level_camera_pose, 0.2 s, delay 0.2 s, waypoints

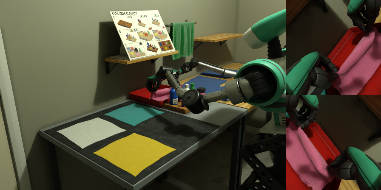R 182 486 1741, -20 96 19, -91 -26 34, 0, tips 15 43 125, 21 49 125, 6 51 127, -12 47 122, -28 49 109. L 57 486 1609, -20 96 20, 38 26 -89, 0, tips 15 -46 121, 20 -58 126, 4 -56 124, -12 -52 122, -28 -54 110. Base. Camera 1365, -1 30 95, 100 3 0
R545621685480596519409474534000t500500500i500500500m500500500r500500500l500500500 L514621652480596520538526411000t500500500i500500500m500500500r500500500l500500500 B500500500

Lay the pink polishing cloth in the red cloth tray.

R541627689478595521410472533000t504532485i498483492m499489494r500501500l500501500 L510627656478595522537529412000t503482491i500515494m500505498l500499500 B500501500
